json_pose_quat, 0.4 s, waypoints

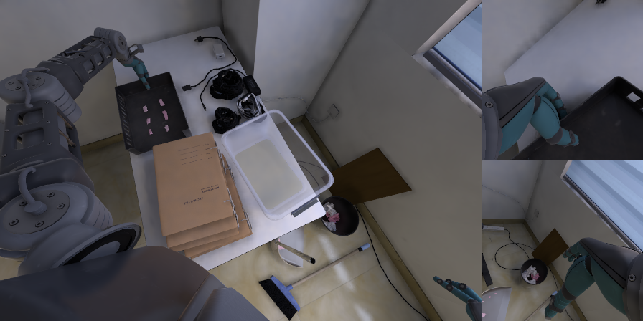R 348 -466 874, 0 0 -100, 100 0 0, 96, tips 15 -12 123, 21 106 124, 4 106 125, -13 107 122. L 441 787 775, -19 -27 -94, -55 -77 33, 23, tips 18 -3 124, 20 -38 112, 5 -43 114, -10 -42 111. Base. Head 37 69. Camera 204 34 1382, 29 22 -93, 61 -80 0
{"right": {"position": [0.348, -0.466, 0.874], "rotation": [0.000, -0.707, -0.707, 0.000], "gripper": 0.096, "thumb": [0.015, -0.012, 0.123], "index": [0.021, 0.106, 0.124], "middle": [0.004, 0.106, 0.125], "ring": [-0.013, 0.107, 0.122]}, "left": {"position": [0.441, 0.787, 0.775], "rotation": [0.158, 0.939, -0.302, -0.049], "gripper": 0.023, "thumb": [0.018, -0.003, 0.124], "index": [0.020, -0.038, 0.112], "middle": [0.005, -0.043, 0.114], "ring": [-0.010, -0.042, 0.111]}, "base": [0.000, 0.000, 0.000], "head": [0.650, 1.202]}

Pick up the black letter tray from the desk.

{"left": {"position": [0.441, 0.787, 0.776], "gripper": 0.000, "thumb": [0.021, -0.034, 0.124], "index": [0.020, -0.034, 0.107], "middle": [0.005, -0.036, 0.105], "ring": [-0.009, -0.033, 0.102]}}
